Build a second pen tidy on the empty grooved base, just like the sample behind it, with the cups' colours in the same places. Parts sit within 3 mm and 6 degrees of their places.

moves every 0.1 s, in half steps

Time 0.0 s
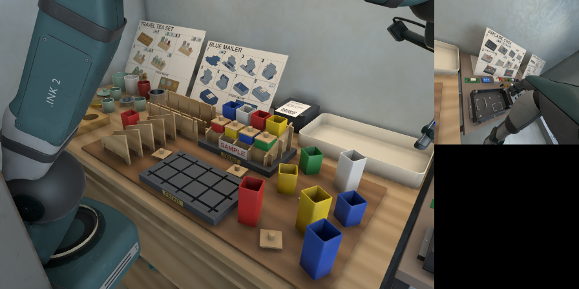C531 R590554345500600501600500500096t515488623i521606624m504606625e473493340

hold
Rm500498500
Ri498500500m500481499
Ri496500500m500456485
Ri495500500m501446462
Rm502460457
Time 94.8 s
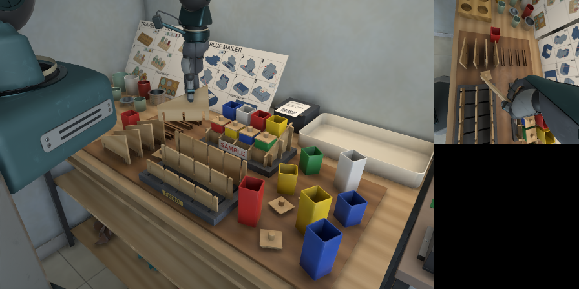C531 R484570426505580440493561579000t519557618i523569602m503571607e463438388

R567490406499440503500
R567494406499440503500
R567500406499440503500
R566506407499440503500
R562514412499444503500
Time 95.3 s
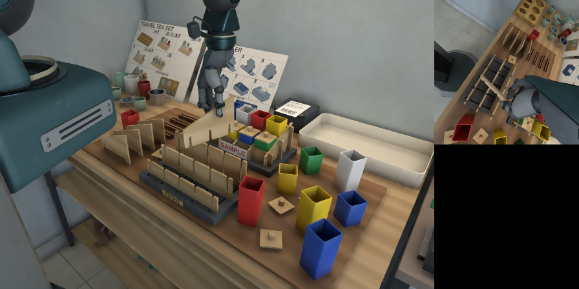C531 R504568399537580452449560561000t519557618i523569602m503571607e470434376

R553524424501452502500
R535534451501468502500
R518538476500482500500
R507526493
R502510499
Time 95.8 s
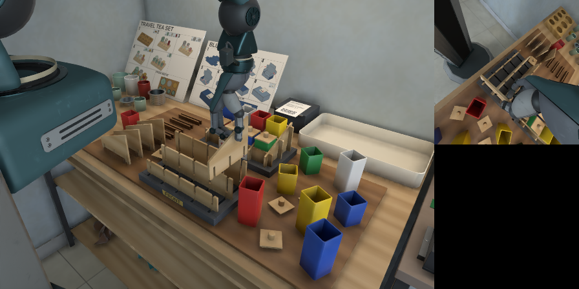C531 R513576388547580463434560546000t519557618i523569602m503571607e478437373

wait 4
R500500500
hold
hold
R498506501498500501500
R497512502498500504500
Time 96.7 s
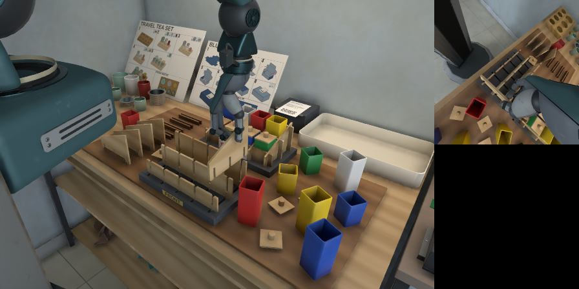C531 R513576388547580463434560546000t519557618i523569602m503571607e479438373

R497514502
R498514501
R500516500
R499522498
R500526500
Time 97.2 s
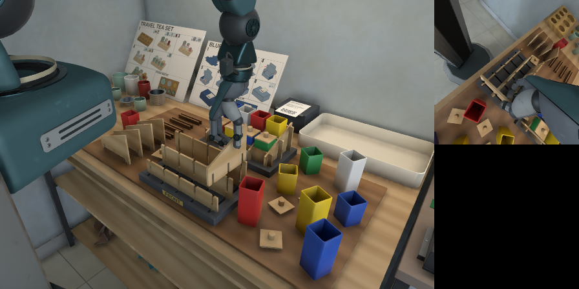C531 R512581388546581462434559546000t519557618i523569602m503571607e481441376

R500528500
R500528500
R502528499
R502528499
R502526499
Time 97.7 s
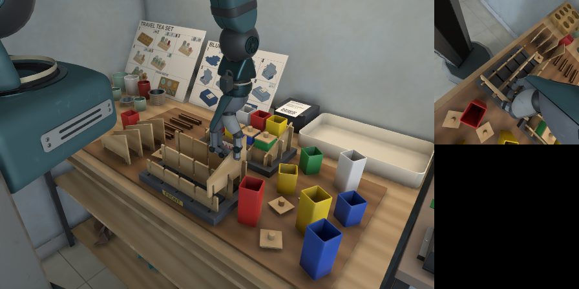C531 R512588388546581462434559546000t519557618i523569602m503571607e486446379

R502516499
hold
R499500498
hold
hold
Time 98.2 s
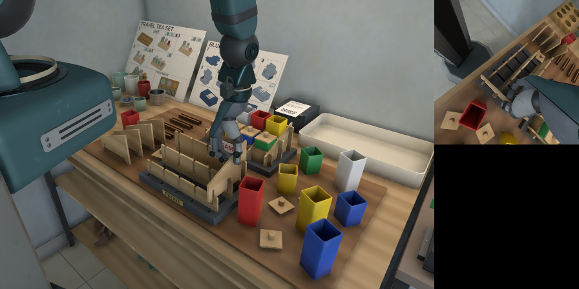C531 R512590388546580462434559546000t519557618i523569602m503571607e487448379

R500510500
R500522500
R500524500
R502518499
R500516500
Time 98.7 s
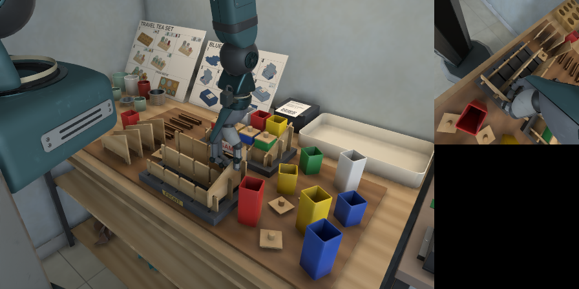C531 R513595387546581462434559546000t519557618i523569602m503571607e489451381

R500518500
R500522500
R500522500
R500520500
R500514500
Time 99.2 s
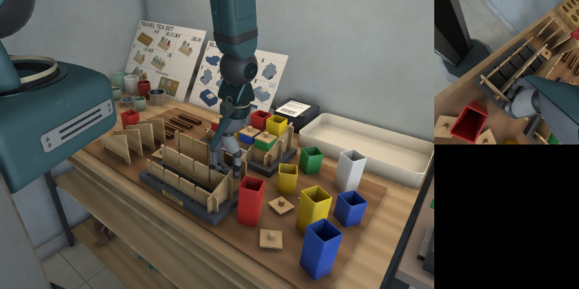C531 R513600387546581462434559546000t519557618i523569602m503571607e491456383

R500508500
hold
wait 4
Rt498486506
hold
Rt499486505
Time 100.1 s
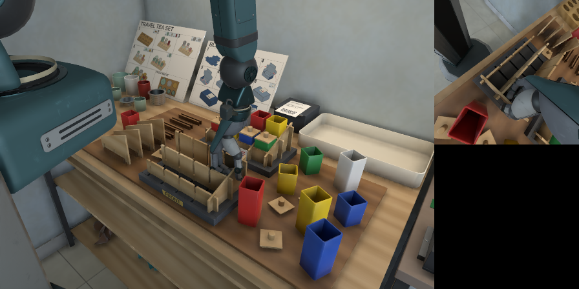C531 R513601388546581462434559546007t517547623i523568601m503570607e492457383

Rt499495501i500501500
Rt500501499
Rt500503499
Rt500503499
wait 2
R498492501
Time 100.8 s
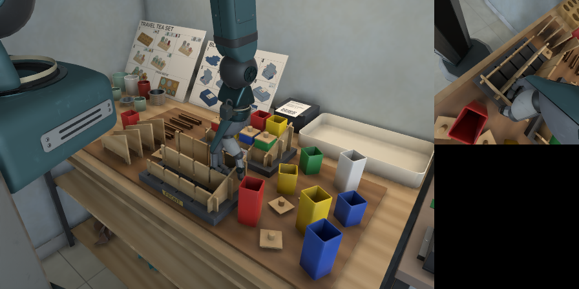C531 R513601388546581462434559546009t517546623i523569601m503570607e492457383

R497482502
R494460506500502500500t500498501m500501500
R489440512500508500500t499495501
R470430534499524498500t499494501
R449432557499542498500t499495501
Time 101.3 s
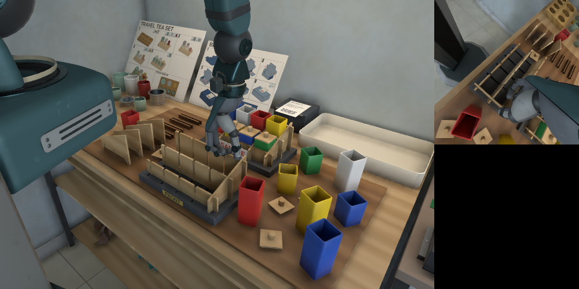C531 R508587393542580457440560553014t516541624i523569601m503571607e484447382

R432448578498554497500
R423464586498562497500
R420480590499566498500
R419488591501566497500
R418496594501566497500t500499500
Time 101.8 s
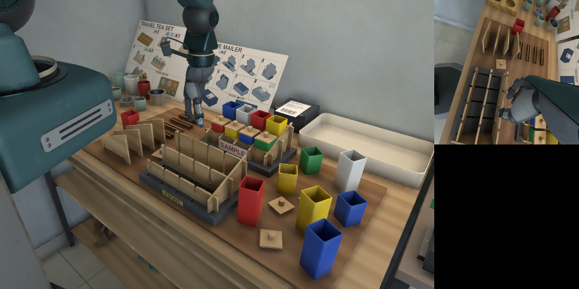C531 R486580415514579440479561576016t516539624i523569601m503571607e468442390

R418502594501568497500
R417510592501568497500
R417514592501566497500
R417518592502566499500
R419522591502566499500
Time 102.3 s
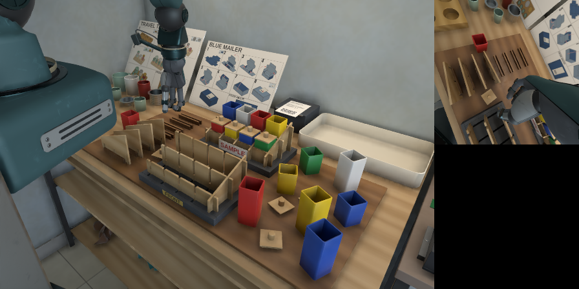C531 R464583440479579442527561574017t515538624i523569601m503571607e456448402

R424528588503562498500
R432532578503556498500
R451538553502538499500
R474540529502520499500
R492528510502508499500
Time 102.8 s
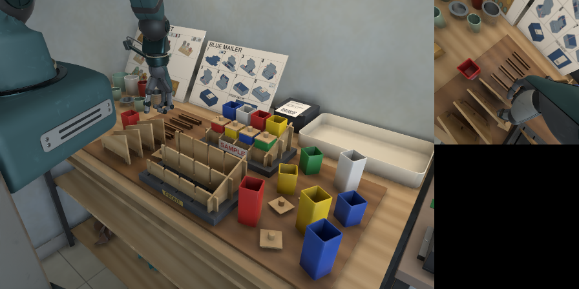C531 R450592455461580453551561561017t515538624i523569601m503571607e449458411

hold
R500502500
hold
hold
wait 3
R500516500
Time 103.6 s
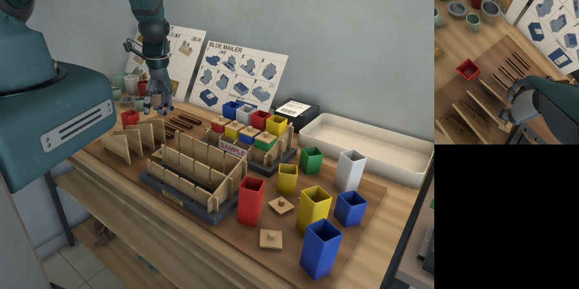C531 R450592455461580454551560561017t515538624i523569601m503571607e449459412

R500534500500502500500
R500542500
R499540498
R498530497
R496522493
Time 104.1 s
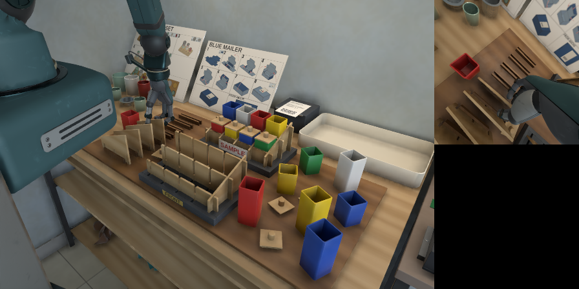C531 R450601455461580454552560561017t515538624i523569601m503571607e449466415

R497512495
hold
hold
Rt502511497
Rt502514495
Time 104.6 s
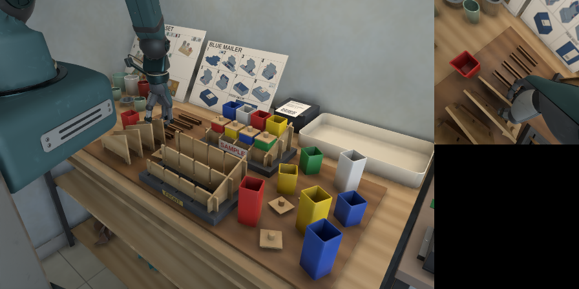C531 R449603454461580454552560561012t516543623i523569601m503571607e449466416

Rt502513495
Rt502512494
Rt502509495
hold
Rt502509494m500499500
